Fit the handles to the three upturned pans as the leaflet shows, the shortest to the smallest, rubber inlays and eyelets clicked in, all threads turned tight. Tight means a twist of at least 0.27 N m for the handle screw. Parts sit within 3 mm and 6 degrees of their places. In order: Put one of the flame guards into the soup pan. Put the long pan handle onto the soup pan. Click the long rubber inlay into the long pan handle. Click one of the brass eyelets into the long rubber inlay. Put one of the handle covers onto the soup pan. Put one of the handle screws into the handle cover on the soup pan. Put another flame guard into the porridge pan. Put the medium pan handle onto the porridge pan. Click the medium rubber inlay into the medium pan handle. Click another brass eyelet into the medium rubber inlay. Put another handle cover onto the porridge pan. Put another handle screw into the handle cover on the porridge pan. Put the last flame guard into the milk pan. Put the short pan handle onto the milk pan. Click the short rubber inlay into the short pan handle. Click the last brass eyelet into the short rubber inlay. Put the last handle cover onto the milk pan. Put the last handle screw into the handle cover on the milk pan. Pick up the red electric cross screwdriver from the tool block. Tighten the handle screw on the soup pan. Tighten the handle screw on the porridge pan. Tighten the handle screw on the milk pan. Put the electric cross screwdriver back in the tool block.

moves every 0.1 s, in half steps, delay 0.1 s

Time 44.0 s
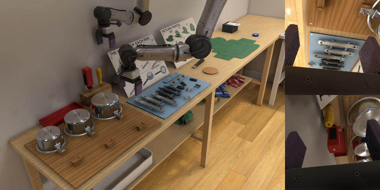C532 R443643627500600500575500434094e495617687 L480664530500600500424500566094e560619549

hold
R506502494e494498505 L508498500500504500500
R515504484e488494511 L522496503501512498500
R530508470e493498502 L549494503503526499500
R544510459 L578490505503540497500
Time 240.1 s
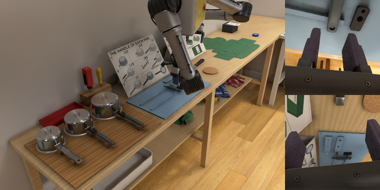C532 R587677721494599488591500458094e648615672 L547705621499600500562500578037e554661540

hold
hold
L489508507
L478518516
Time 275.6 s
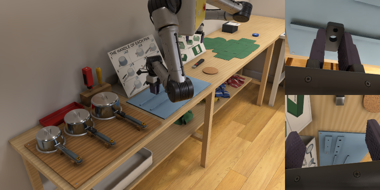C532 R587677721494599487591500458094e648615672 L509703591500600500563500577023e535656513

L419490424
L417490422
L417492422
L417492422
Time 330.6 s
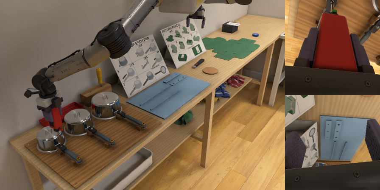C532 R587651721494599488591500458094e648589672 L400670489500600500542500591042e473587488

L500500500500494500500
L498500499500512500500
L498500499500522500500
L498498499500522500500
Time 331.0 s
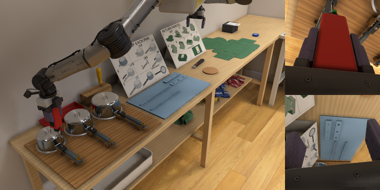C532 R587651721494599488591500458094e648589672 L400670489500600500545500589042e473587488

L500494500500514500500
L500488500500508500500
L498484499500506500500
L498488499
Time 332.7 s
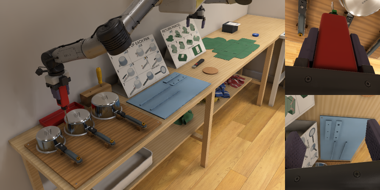C532 R587651721494599488591500458094e648589672 L404659519500600500557500582042e473584486

L512494609500504500500
L514492611
L514494611502504501500
L514494609502504501500
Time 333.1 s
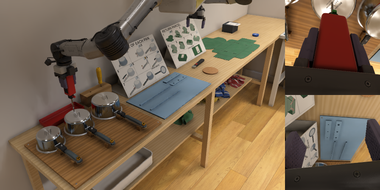C532 R587651721494599488591500458094e648589672 L407658542499600500559501581042e470592493

L514494609500504500500
L514494609500504500500e470534558
L514494611502504501500
L512494609502504501500
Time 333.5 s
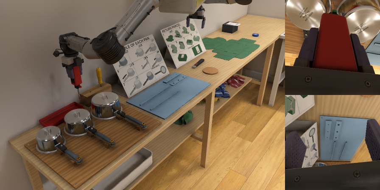C532 R587651721494599488591500458094e648589672 L410657565499600500561501579042e464600504

L514496609501504498500
L515498607501504498500
L512502602502504501500
L511510591
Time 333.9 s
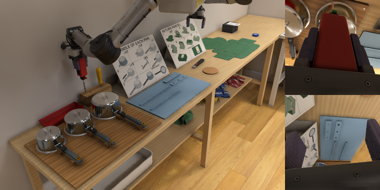C532 R587651721494599488591500458094e648589672 L413657591500600501564500577042e457609524

L509518566500502500500
L505524539500502500500
L502522515
L501516504
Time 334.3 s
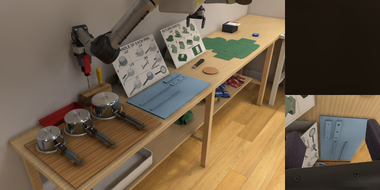C532 R587651721494599488591500458094e648589672 L415661603499600501565500576042e457613532

L500508500
hold
hold
hold
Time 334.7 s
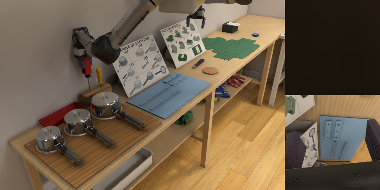C532 R587651721494599488591500458094e648589672 L415663603499600501565500576042e457613532

L500500500
L500504500
L500508500
L500510500
L500508500
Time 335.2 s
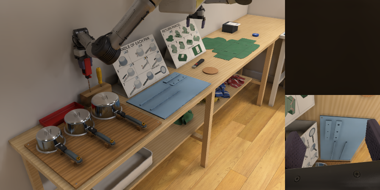C532 R587651721494599488591500458094e648589672 L415665603499600501565500576042e457614533

L500506500
L499506502
L499508502
L500508500
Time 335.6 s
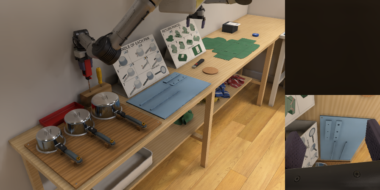C532 R587651721494599488591500458094e648589672 L415667603499600501565499576042e458614533

hold
hold
L498500499
L498512499
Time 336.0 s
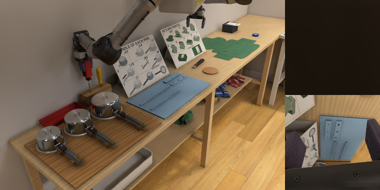C532 R587651721494599488591500458094e648589672 L415668603499600501565500576042e458614533

L500526500
L500540500
L500546500
L500542500
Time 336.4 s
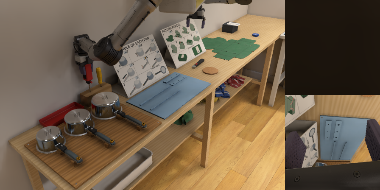C532 R587651721494599488591500458094e648589672 L415676603500600501565499576042e460617535

L500534500
L498522499
L500512500
L500504500
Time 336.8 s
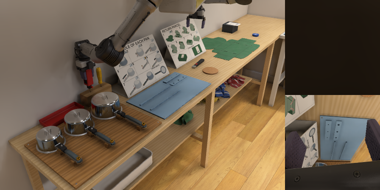C532 R587651721494599488591500458094e648589672 L415681603500600501565499576042e461618537

hold
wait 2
L500500500500500500514
hold
hold
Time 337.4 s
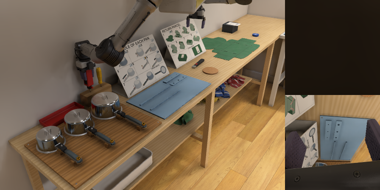C532 R587651721494599488591500458094e648589672 L415682603499600501565500576042e461618537

hold
L500500500
hold
L500492500500500500506
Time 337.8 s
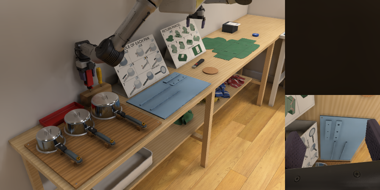C532 R587651721494599488591500458094e648589672 L415682603499600501565500576056e461618537

L500476500
L509452492
L524430478498500499500
L543426461
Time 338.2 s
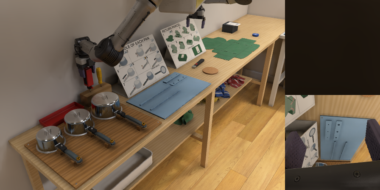C532 R586651721494599488591500458094e648589672 L416674602499600501565500576062e460617535

L558434449
L563448446
L555462452499500497500e518476436
L540474466e510480455
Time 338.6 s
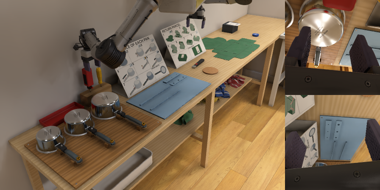C532 R587651721494599487591500458094e648589672 L428661592499600501565500576062e463613520

L526484479
L514492490
hold
L501500498
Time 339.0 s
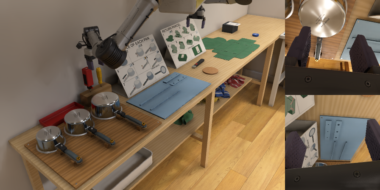C532 R587651721494599488591500458094e648589672 L432658588500600500565500576062e465610513

hold
hold
hold
hold
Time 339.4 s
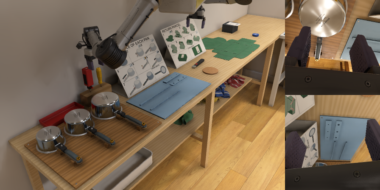C532 R587651721494599488591500458094e648589672 L433658588500600500565500576062e465610513

hold
hold
hold
hold
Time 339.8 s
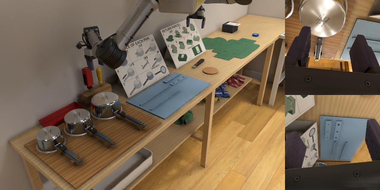C532 R587651721494599488591500458094e648589672 L433658588500600500565500576062e465610513

hold
hold
hold
hold
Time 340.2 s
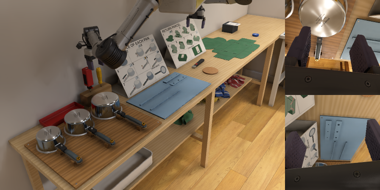C532 R587651721494599488591500458094e648589672 L433658588500600500565500576062e465610513

done
